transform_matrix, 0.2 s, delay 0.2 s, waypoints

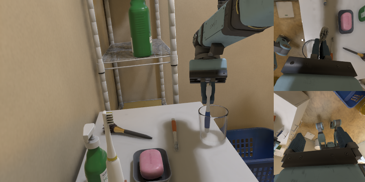R 578 98 315, 0 0 -100, 0 -100 0, 94. L 451 513 139, -31 54 -79, 86 50 1, 7. Camera 188 1018 378, 68 -65 -34, -71 -69 -11
right matrix: 1.000 0.000 0.000 0.578 0.000 -1.000 0.000 0.098 0.000 0.000 -1.000 0.315; gripper: 0.094
left matrix: -0.399 0.864 -0.306 0.451 0.679 0.503 0.535 0.513 0.616 0.006 -0.787 0.139; gripper: 0.007

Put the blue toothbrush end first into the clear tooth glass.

right matrix: 1.000 0.000 0.000 0.577 0.000 -1.000 0.000 0.098 0.000 0.000 -1.000 0.315
left matrix: -0.400 0.864 -0.306 0.451 0.679 0.503 0.535 0.512 0.616 0.006 -0.788 0.137; gripper: 0.022
